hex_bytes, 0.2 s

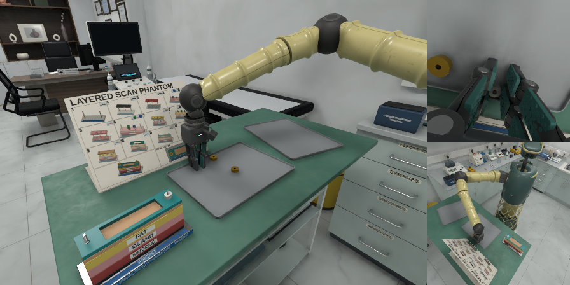R -67 407 666, -1 100 1, -80 0 -60, 16. Camera 431, -1 44 90, 100 2 0

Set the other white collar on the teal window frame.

8118286E7801805815FFF
